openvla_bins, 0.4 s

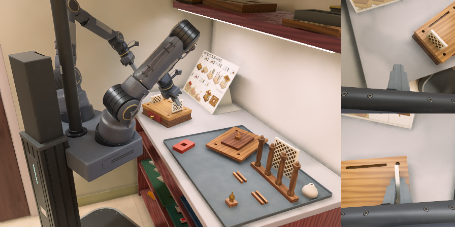R 34 -53 1527, 39 63 67, 65 32 -69, 6. L -191 -237 1729, 49 78 38, -4 46 -89, 0. Base. Camera 707, 1 -91 -42

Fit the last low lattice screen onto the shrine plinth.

129 129 128 128 128 128 1 128 128 128 128 128 128 0 128 128 128
